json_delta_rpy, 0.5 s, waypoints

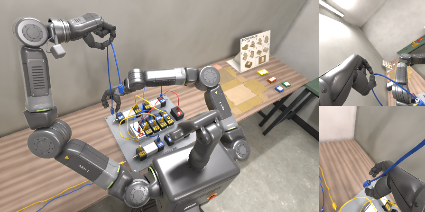R 430 212 1139, -17 19 -97, 78 62 -2, 42, tips 15 18 125, 24 75 125, 6 75 125, -10 40 66, -22 39 60. L 390 186 1512, 15 -64 -75, -18 73 -66, 0, tips 17 -38 107, 19 -52 109, 7 -45 63, -10 -43 56, -22 -42 51. Base. Camera -171 291 1863, 56 -32 -76, -39 -92 10

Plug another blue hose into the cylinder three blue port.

{"right": {"position": {"x": -5.3, "y": 7.4, "z": 2.7}, "thumb": {"thumb_x": -0.1, "thumb_y": 0.1, "thumb_z": 0.0}, "index": {"index_x": 0.0, "index_y": 0.5, "index_z": 0.0}, "middle": {"middle_x": 0.0, "middle_y": 0.6, "middle_z": 0.1}, "ring": {"ring_x": -0.1, "ring_y": -0.2, "ring_z": -0.4}, "little": {"little_x": 0.4, "little_y": -0.8, "little_z": -0.6}}, "left": {"position": {"x": -0.5, "y": 0.6, "z": 0.2}, "thumb": {"thumb_x": 0.9, "thumb_y": -9.4, "thumb_z": -5.1}, "index": {"index_x": 2.0, "index_y": 8.2, "index_z": -5.0}, "middle": {"middle_x": 0.0, "middle_y": 0.3, "middle_z": 0.6}, "ring": {"ring_x": -0.1, "ring_y": -0.3, "ring_z": -0.2}, "little": {"little_x": 0.3, "little_y": 0.0, "little_z": 0.0}}, "base": {"forward": 0.1, "left": 0.2, "turn_left": 0.0}}
